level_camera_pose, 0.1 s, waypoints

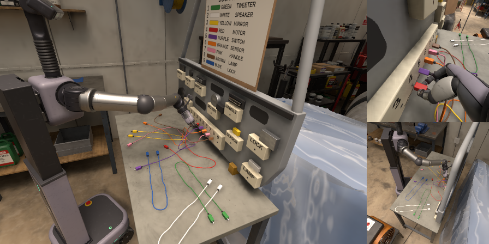R 94 563 1007, 52 77 37, 28 26 -93, 3, tips 12 26 104, 14 47 105, 6 38 53, -9 36 47. Base. Camera 673, 1 48 88, 100 -3 0
R523641502552577537528526407003t500500500i500500500m500500500r500500500 B500500500

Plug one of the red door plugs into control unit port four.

R524641502552577537528526408000t504521492i503480491 B500501500
